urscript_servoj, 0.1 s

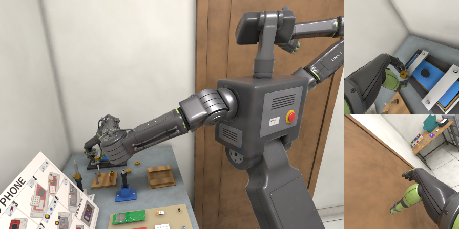R joints 34 144 30 141 -81 115 15, 215 -382 586, 82 -55 -14, -57 -80 -20, 96, tips 15 -12 123, 21 106 124, 4 106 125, -13 107 122, -28 104 102. L joints 41 61 -44 82 34 -72 68, 529 519 61, 0 0 -100, -65 -76 0, 31, tips 14 -24 124, 24 -70 125, 6 -70 125, -10 -39 63, -21 -39 57. Torso joints 434. Base. Camera -447 625 578, 83 -46 -32, -49 -87 -2
servoj([0.5917, 2.5157, 0.5274, 2.4595, -1.4136, 2.0059, 0.2651]) # right
rq_move(0) # right
set_thumb([0.015, -0.012, 0.123]) # right
set_index([0.021, 0.106, 0.124]) # right
set_middle([0.004, 0.106, 0.125]) # right
set_ring([-0.013, 0.107, 0.122]) # right
set_little([-0.028, 0.104, 0.102]) # right
servoj([0.7130, 1.0586, -0.7598, 1.4227, 0.5968, -1.2539, 1.1791]) # left
rq_move(172) # left
set_thumb([0.014, -0.024, 0.124]) # left
set_index([0.024, -0.070, 0.125]) # left
set_middle([0.006, -0.070, 0.125]) # left
set_ring([-0.010, -0.039, 0.063]) # left
set_little([-0.021, -0.039, 0.057]) # left
set_torso([0.434])
set_base([0.000, 0.000, 0.0000])

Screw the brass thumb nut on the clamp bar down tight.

servoj([0.7987, 0.8970, -0.7489, 1.2960, 0.4370, -1.5688, 1.5056]) # left
rq_move(177) # left
set_thumb([0.015, -0.024, 0.125]) # left
set_index([0.024, -0.068, 0.125]) # left
set_ring([-0.010, -0.040, 0.066]) # left
set_little([-0.021, -0.039, 0.060]) # left
